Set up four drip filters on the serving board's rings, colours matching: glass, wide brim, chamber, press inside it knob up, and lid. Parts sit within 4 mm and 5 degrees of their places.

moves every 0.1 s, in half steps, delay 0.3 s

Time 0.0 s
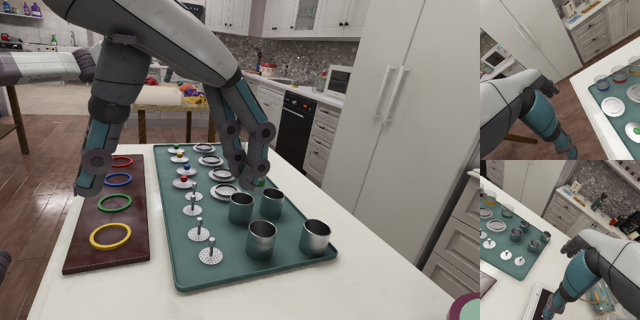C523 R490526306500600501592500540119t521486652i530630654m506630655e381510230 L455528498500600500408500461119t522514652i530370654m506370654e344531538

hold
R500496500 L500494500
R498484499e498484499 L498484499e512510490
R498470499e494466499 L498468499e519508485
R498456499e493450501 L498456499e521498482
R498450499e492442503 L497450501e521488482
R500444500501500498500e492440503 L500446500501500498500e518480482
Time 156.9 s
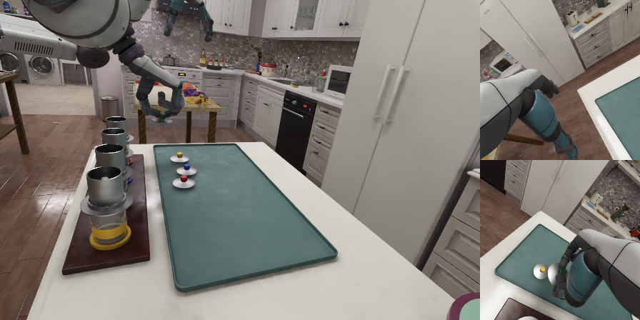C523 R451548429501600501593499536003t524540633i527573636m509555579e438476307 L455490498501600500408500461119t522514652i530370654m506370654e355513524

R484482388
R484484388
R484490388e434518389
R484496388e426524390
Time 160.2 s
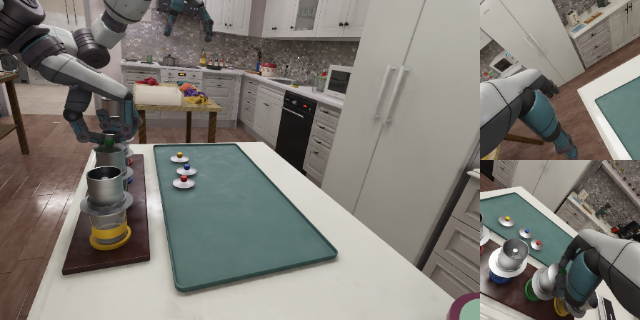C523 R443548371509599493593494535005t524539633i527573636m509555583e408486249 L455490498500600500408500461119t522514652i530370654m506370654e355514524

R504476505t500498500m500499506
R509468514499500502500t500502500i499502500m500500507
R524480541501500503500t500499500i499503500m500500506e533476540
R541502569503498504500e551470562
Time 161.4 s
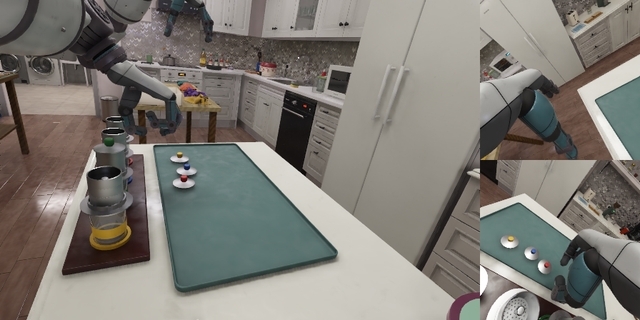C523 R458551396504600496593498536013t524534633i526582636m509554592e426482274 L455490498500600500408500461119t522514652i530370654m506370654e355514524

R541568569504500502500e531532570
R534568556e525532560
R522556536502500501500e516526540
R510542516e508520520
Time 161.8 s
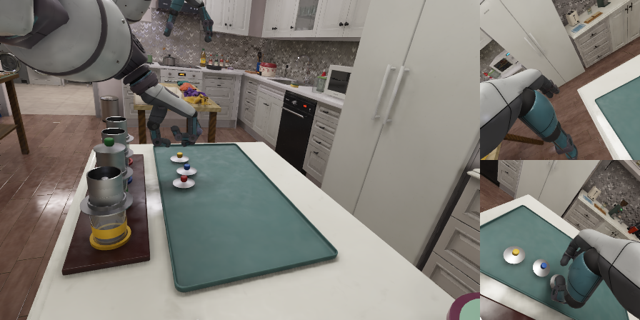C523 R467563413501600499593499535014t524534633i526582636m509554592e434486290 L455490498500600500408500461119t522514652i530370654m506370654e355514524

R504522502
hold
hold
hold
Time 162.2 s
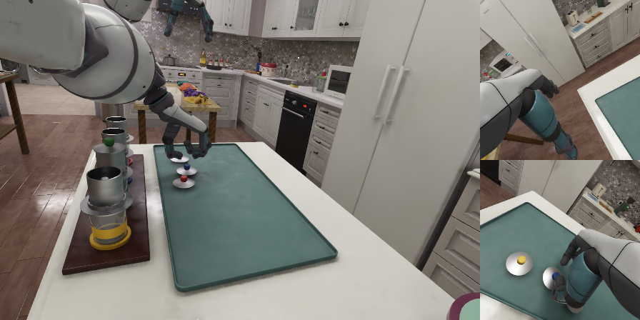C523 R472575421500600499594501535014t524534633i526582636m509555592e438491299 L455490498501600500408500461119t522514652i530370654m506370654e355514524

R499510502
R499518502
R500524500
R502522501t500502500i500497500
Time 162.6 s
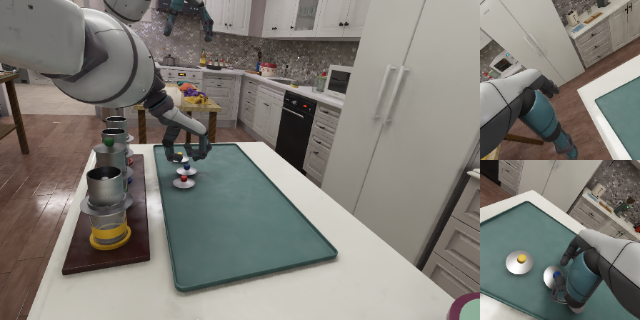C523 R472576421500600500594500535014t524534633i526582636m509555592e438492299 L455490498501600500408500461119t522514652i530370654m506370654e355514524

R502518501t500505500i501494500
R500510500
R498504499i501494500
Ri501494500
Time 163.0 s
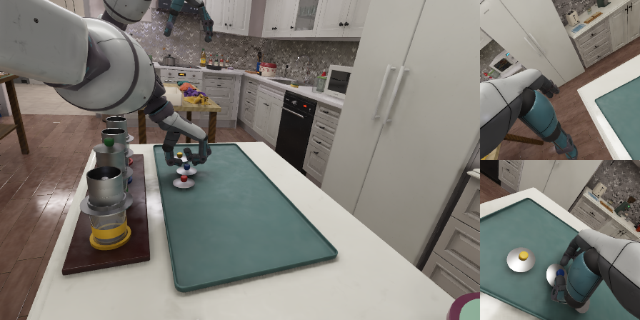C523 R472580421500600500594500535013t524535633i526582636m509555592e438494300 L455490498500600500408500461119t522514652i530370654m506370654e355514524

Rt500501500i501494500
Rt500499500i500499500
Rt500500499i500499498
Rt500502498i500498497m500500496
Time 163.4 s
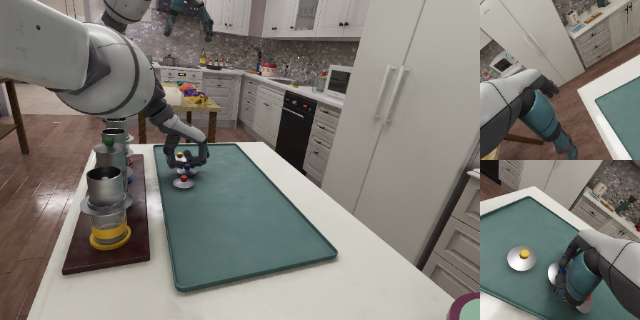C523 R472581421500600500594500535005t524539633i527574636m509554592e439495300 L455490498500600500408500461119t522514652i530370654m506370654e355514524

hold
Rt500504499i500496499
R500498500t500502500i500498500m500500496
R500488500m500500496
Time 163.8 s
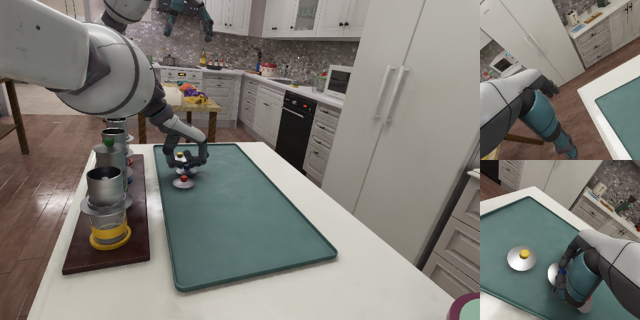C523 R472581421500600500594500535005t524539633i527572635m509555592e439495300 L455490498500600500408500461119t522514652i530370654m506370654e355514524

R500472500e498482499
R496442498e496468491
R490416493e491454482
R473406484e487452473
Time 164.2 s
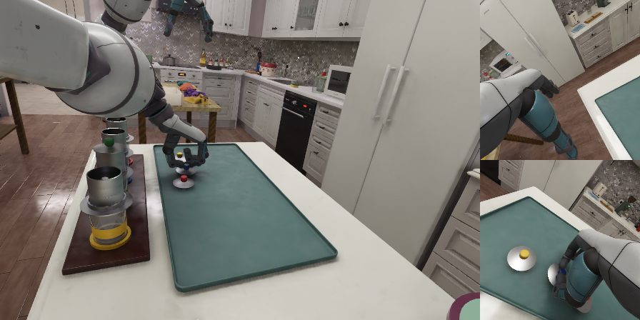C523 R472581421500600500594500535004t524539633i527572635m509555586e438495300 L455490498500600500408500461119t522514652i530370654m506370654e355514524

R459404474i500497499e483452464
R444414464t501503499e480460456
R435420460m500500499e476464451
R428430456i501497499m500500498e474464450
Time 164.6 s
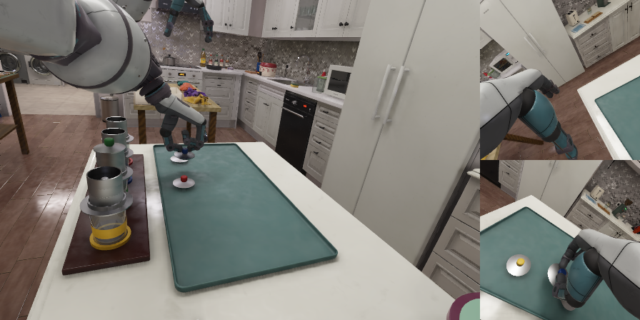C523 R470566420501600500594499535004t524539633i527572635m509555585e437487296 L455490498500600500408500461119t522514652i530370654m506370654e355514524

R424438451t500504498m500500497
R420446450499500502500i501496498m500500497
R414456449t500505499i500495498m500501497e471482447
R415474447m500501497e472488454
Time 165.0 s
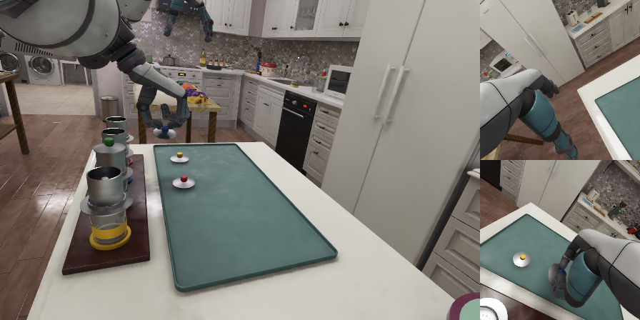C523 R457549412501600500593499535003t525539633i527572636m509555584e432479287 L455490498500600500408500461119t522514652i530370654m506370654e355514524

R423490453e477496461
R447514468e488508476
R474524484e496508491
R494522495
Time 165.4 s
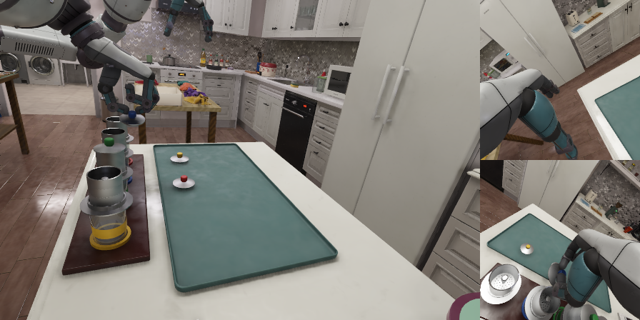C523 R440540401501600501593499536003t524540633i527571636m509555580e426475276 L455490498501600500408500461119t522514652i530370654m506370654e355514524

R500510500t501504498i501496498
R500502500499500502500t501503499i501497499m500500502
Rm500499504
R498500499498500499500m500499505
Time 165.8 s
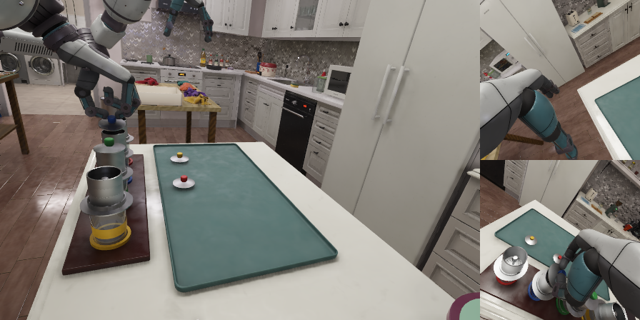C523 R433543396500600500593500535004t524540634i527571636m509556579e424477272 L455490498500600500408500461119t522514652i530370654m506370654e355514524

R499500502493500496500
R500502504484500492500
R502504505479500489500
R501506507477500488500
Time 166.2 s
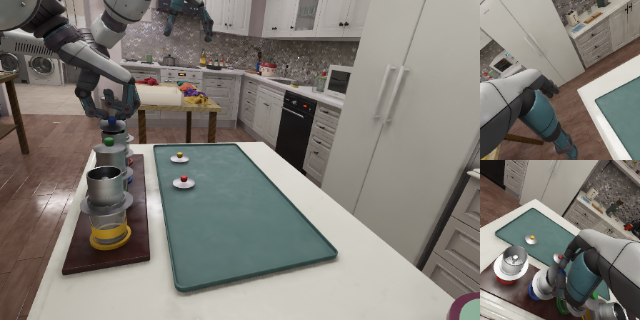C523 R433543396500600500594500535003t524540634i527571636m509555583e425477273 L455490498501600500408500461119t522514652i530370654m506370654e355514524

R502506505480500490500
R501506503484500492500
R500504500
R500500500496500498500e503490508
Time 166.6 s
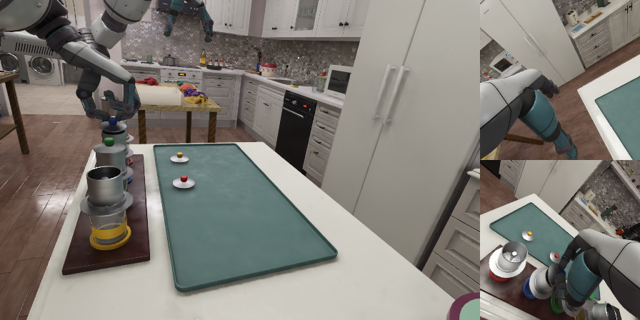C523 R433544397507599487593498536003t524540634i527571636m509555584e429474282 L455490498500600500408500461119t522514652i530370654m506370654e355514524

R500500500e500492504
hold
hold
R497502501497500496500
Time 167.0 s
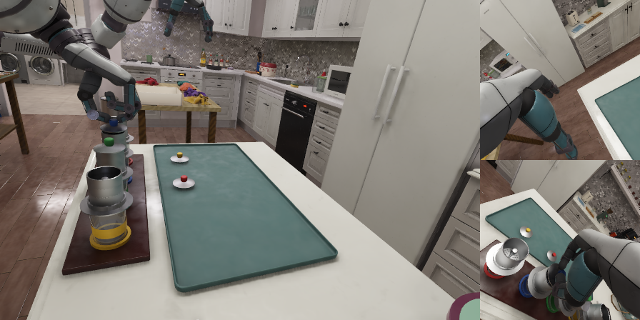C523 R434545397510597480593498536003t524540634i527571636m509555584e431471287 L455490498500600500408500461119t522514652i530370654m506370654e355514524

R496504503497500494500
R496506503
R499508502498500499500
R501506498
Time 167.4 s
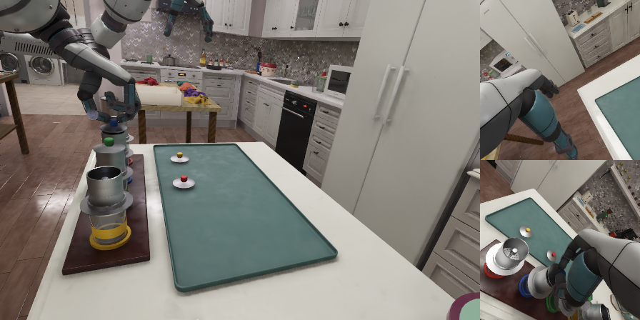C523 R433545397511597479593497536003t524540634i527571636m509555584e431471288 L455490498500600500408500461119t522514652i530370654m506370654e355514524

R501504498
hold
hold
hold
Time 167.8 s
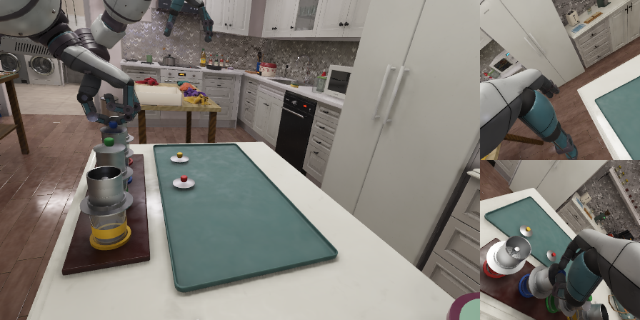C523 R433546397513597478593496536003t524540634i527571636m509555584e432471290 L455490498500600500408500461119t522514652i530370654m506370654e355514524

R500502500t500501499i500499499
R500504500t500500499i500499500
Rt500499500i500501500
hold
R500498500t500498501i500502500
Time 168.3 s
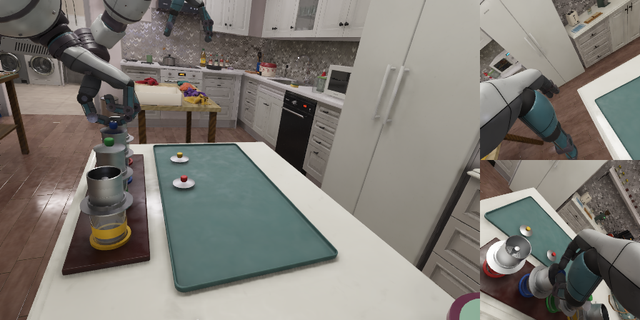C523 R433547397513597478593496536003t524540634i527571636m509555584e432471290 L455490498500600500408500461119t522514652i530370654m506370654e355514524

R500496500t500497500i499505499m500500502
R500492500t500495500i499508499m500500505
R500486500m500500506
R509474500t500499500i499504500m499500506
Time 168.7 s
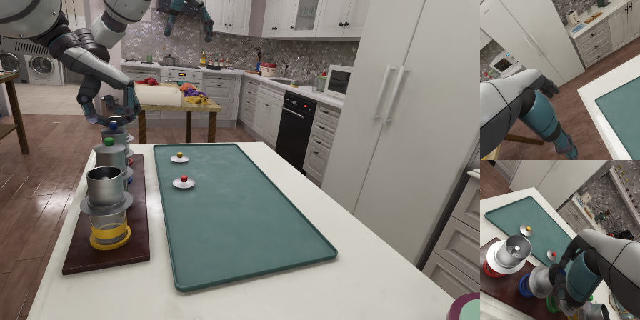C523 R433547397513597478593496536005t524538634i527573636m509555584e432471290 L455490498500600500408500461119t522514652i530370654m506370654e355514524

R523468503504500502500i499502500
R557478507509500505500t500500499i500502500e486498470
R588496509514500507500t500499500i500502500m500500501e486516461
R605518510518500509500e489532460
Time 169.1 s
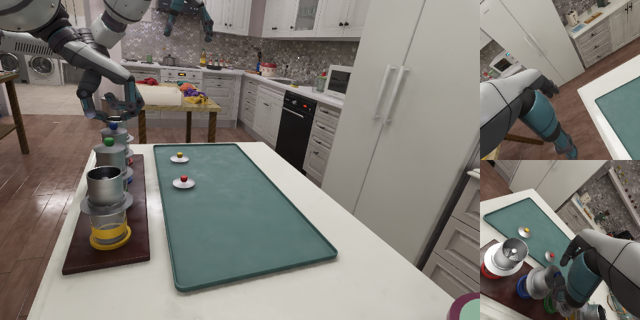C523 R434543397513597478593496536012t524535634i526580635m509554591e431470289 L455490498500600500408500461119t522514652i530370654m506370654e355514524

R607536510520500510500
R601554510519500507500
R592566509517500507500
R577582508515498506500e505546491
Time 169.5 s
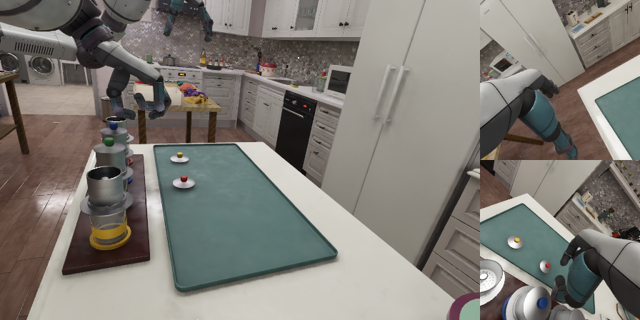C523 R451543400507599487594498535013t524534633i526582635m508554592e429473283 L455490498501600500408501461119t522514652i530370654m506370654e355514524

R562594507512498504500e506544501
R543598504508500502500e509546509
R526596502e510548512
R512576502e508536511
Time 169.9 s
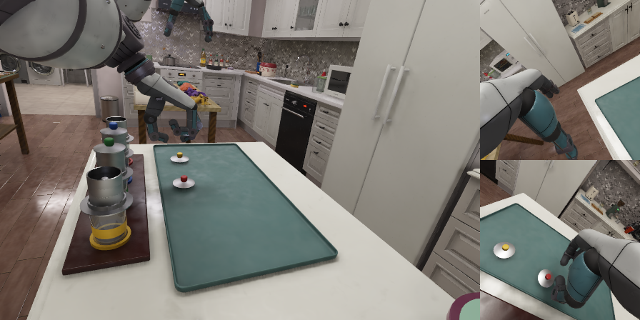C523 R469557402501600497593500536014t524534633i526582636m508554593e430483280 L455490498501600500408500461119t522514652i530370654m506370654e355514524

R504556500502500501500
R502524501
hold
R497502501
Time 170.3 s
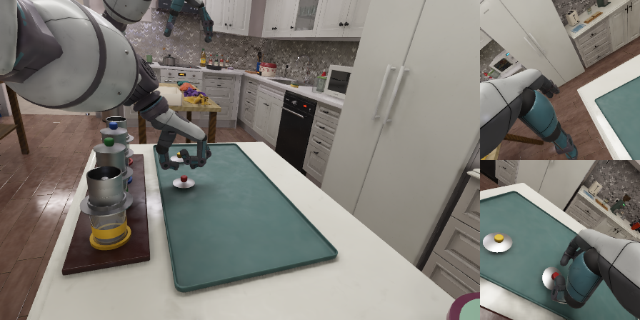C523 R474575403500600500594500535014t524534633i526582636m508554593e431491282 L455491498500600500408500461119t522514652i530370654m506370654e355514524

hold
hold
hold
R500510500
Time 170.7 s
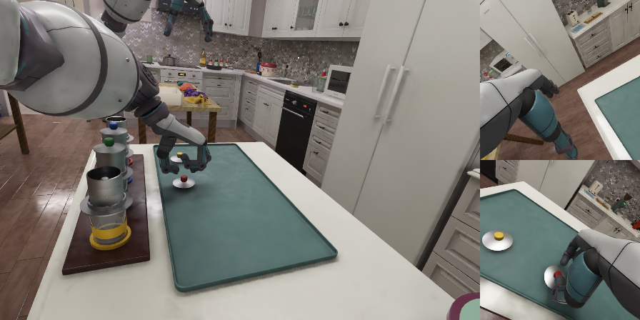C523 R474576403500600500594500535014t524534633i526582636m508554593e432492282 L455490498501600500408500461119t522514652i530370654m506370654e355514524

R500518500
R500524500
R500522500t500502500i500498500
R500516500t500505500i500495500
R500510500
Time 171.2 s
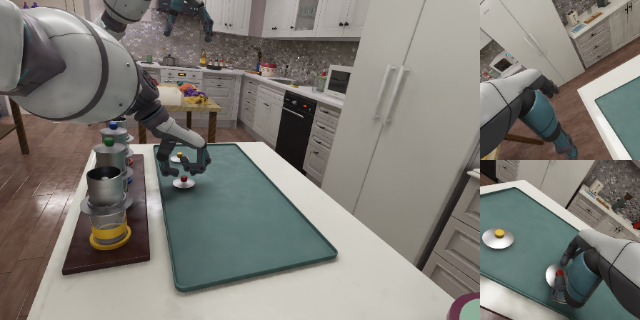C523 R474579403500600500594500535014t524534633i526582636m508554593e432494282 L455490498500600500408500461119t522514652i530370654m506370654e355514524

Ri501495500
Ri501495500
Rt500501500i501495500
Rt500502500i501495500
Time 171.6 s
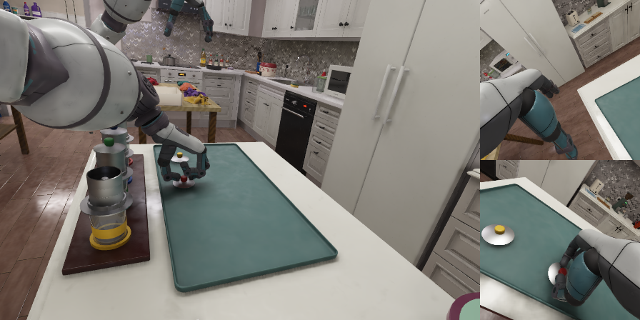C523 R474582403500600500594500535007t524539633i526578636m508554593e432495283 L455490498500600500408500461119t522514652i530370654m506370654e355514524

Rt500499500i500499500
Rt500501499i500498499m500500499
Rt500503498i500497498m500499496
hold
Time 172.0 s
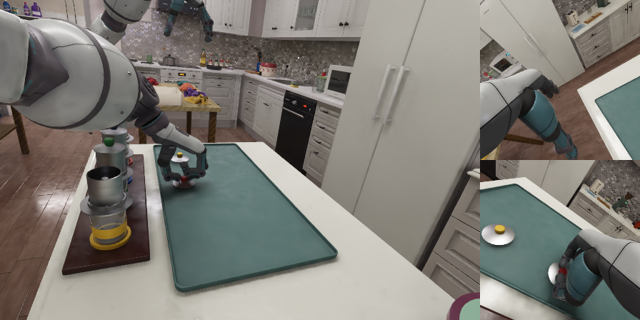C523 R474582403500600500594500535004t524540634i527573636m508554593e432495283 L455490498500600500408500461119t522514652i530370654m506370654e355514524

R500498500t500504498i500496498m500500496
R500486500m500500496
R497470501i501496498m500500496e498480499
R489440503t501504499m500500496e496466498
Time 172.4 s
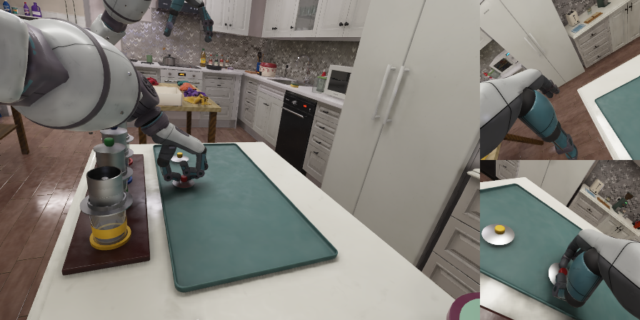C523 R474582403500600500594500535003t524540633i527573635m508554589e432495283 L455490498500600500408500461119t522514652i530370654m506370654e355514524

R475414509m500500496e495458493
R455404517m500500496e496460498
R438408524e500460509
R425414531m500501497e503458515
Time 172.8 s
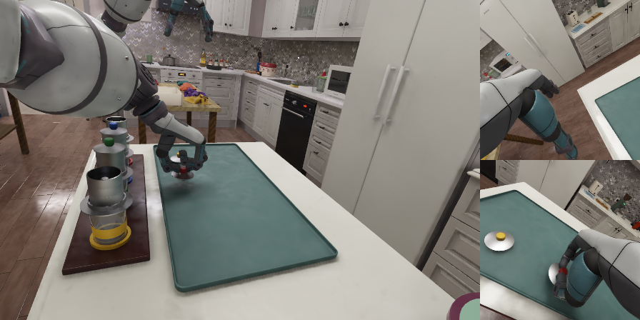C523 R473573403500600500594500535002t524540632i527572635m508554584e432492282 L455490498500600500408500461119t522514652i530370654m506370654e355513524

R419422535e505456525
R412434535e508460536
R406442537e510460541
R401448539m500501499e512460551
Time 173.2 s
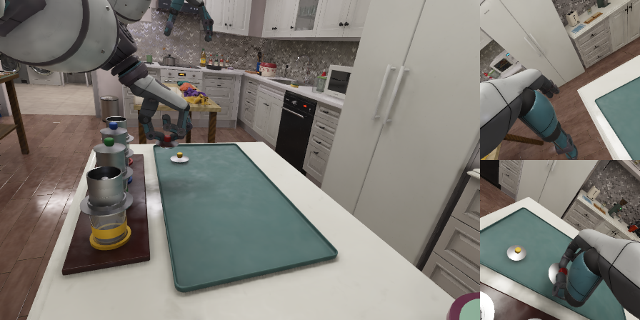C523 R459555408500600501594499535003t524541633i527572635m508554580e431484283 L455490498501600500408501461119t522514652i530370654m506370654e355513524

R398458540e513460557
R400470541e515464562
R406488537e516476569
R434508527e514490550
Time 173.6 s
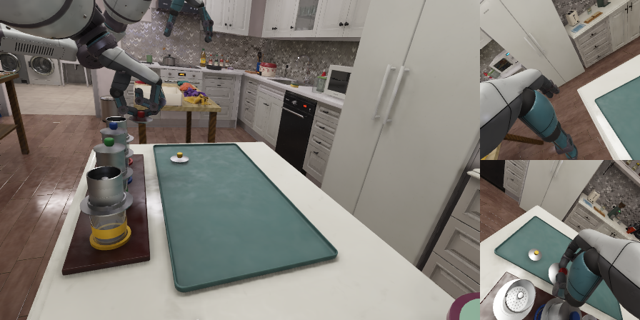C523 R440544416501600500594499535003t524541633i527572635m508555579e433476291 L455490498500600500408500461119t522514652i530370654m506370654e355514524

R466522514
R489522503
hold
hold
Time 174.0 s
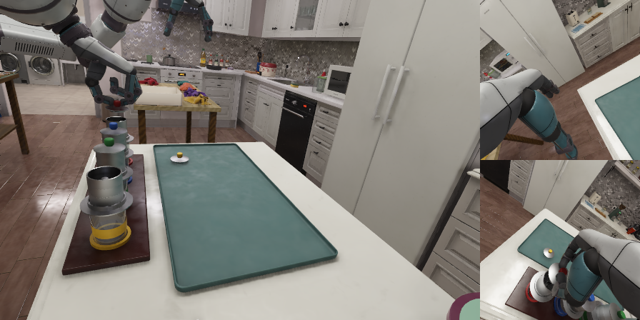C523 R424542422501600500594499535003t524541633i527572635m508556579e436470303 L455490498501600500408500461119t522514652i530370654m506370654e355514524

hold
R500500500501500498500
R500502500502500496500
R499506497500500496500
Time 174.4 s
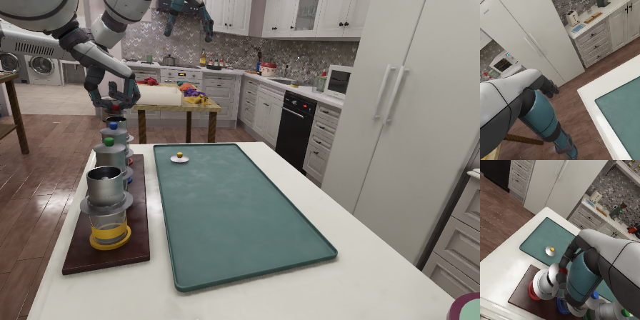C523 R423544422500600500594500535003t524541633i527572635m508556579e437472305 L455490498500600500408500461119t522514652i530370654m506370654e355514524

R497508496500500496500
R498514499
R500518500501500498500
R500516500
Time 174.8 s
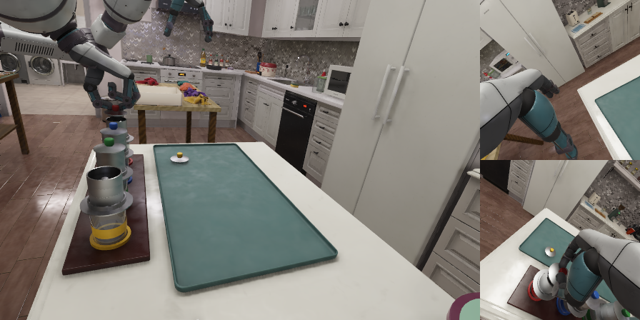C523 R423545422503600500594498535003t524541633i527572635m508556579e437472305 L455490498500600500408500461119t522514652i530370654m506370654e355514524

R500510500
hold
hold
hold
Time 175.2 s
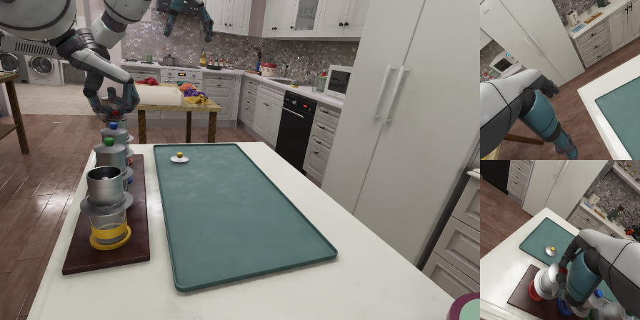C523 R423548422504600501593496535003t524541633i527572635m508556579e437474305 L455490498500600500408500461119t522514652i530370654m506370654e355514524

R500502500t500502500i500497499
R502504501t500501500i500499500
Rt500499500i500501500
hold
R499498502t500499500i500501500
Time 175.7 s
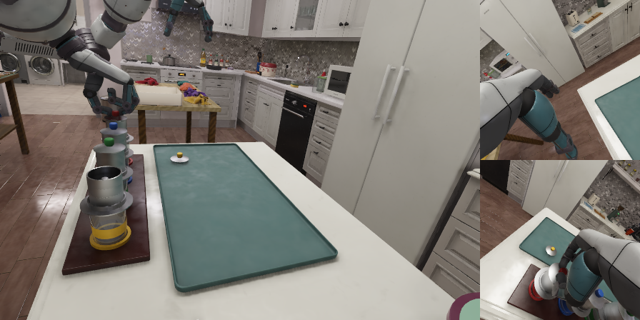C523 R423548422504600501594496535003t524540633i527572635m508556579e437474305 L455490498501600500408500461119t522514652i530370654m506370654e355514524

R499496502t500498500i500502500
R500492500t500494501i499506500m500500501
R500486500t500495500i499506499m500499506
R506470501t500498500m500498509e493476496
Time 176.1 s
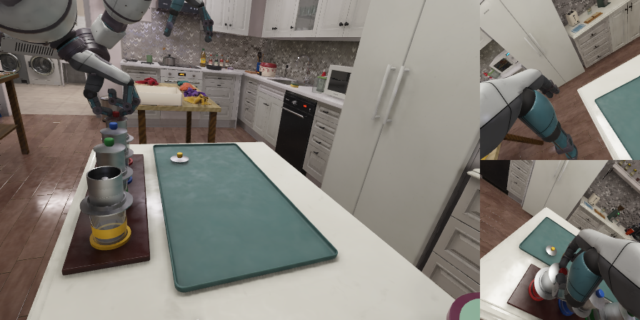C523 R423548422504600501594496535005t524539633i527574636m508556579e437475306 L455490498500600500408500461119t522514652i530370654m506370654e355514524

R519460507m500498509
R551468524499500502500t500499500i500502500m500500507
R579490539t500499500m500501505e503502511
R599514549m500501504e509514522
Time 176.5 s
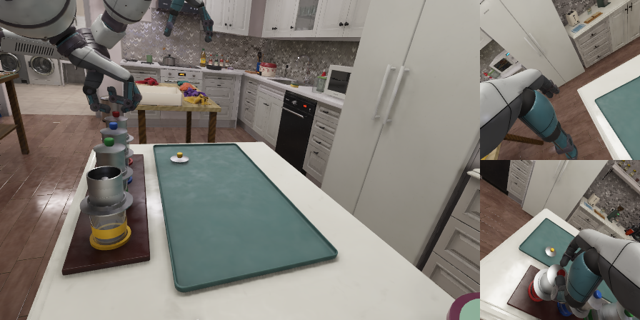C523 R424545422504600501594496535012t524534633i526580635m508555584e437472305 L455490498500600500408500461119t522514652i530370654m506370654e355514524

R600534550e512524529
R595552547502500501500e514534534
R590562544502500501500e515540532
R577580538e515550532 Le500504500
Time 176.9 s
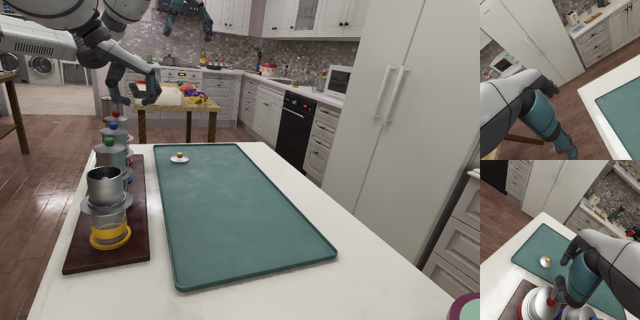C523 R437542429502600500594498535013t524534633i526582635m508555592e437471307 L455490498501600500408501461119t522514652i530370654m506370654e355514524

R568592530500500500500e514552530
R547600522e512556524
R527602514e510556521
R509584505502500501500e506548510
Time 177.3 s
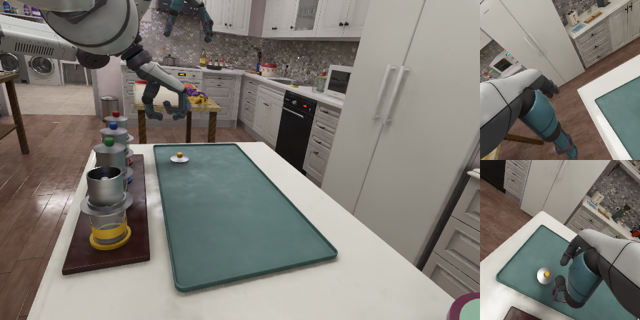C523 R456554438501600500594499535014t524534633i526582635m508555593e440479315 L455490498500600500408500461119t522514652i530370654m506370654e355514524

R501552503e503526508
R498530499e502516501
hold
hold
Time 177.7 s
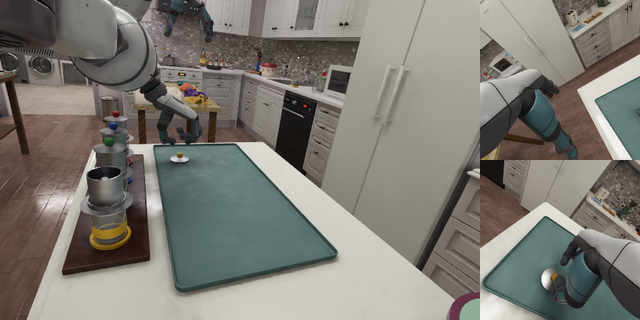C523 R463573442500600500594500535014t524534633i526582635m508555593e442489320 L455490498501600500408501461119t522514652i530370654m506370654e355514524

hold
R500508500
R500518500
R500524500
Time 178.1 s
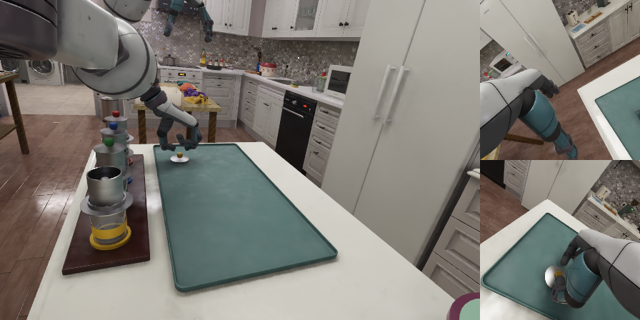C523 R463577442500600500594500535014t524534633i526582635m508555593e442491320 L455490498500600500408500461119t522514652i530370654m506370654e355514524

R500522500t500502500i500499500
R500516500t500505500i500495500
R500510500
Ri500495500
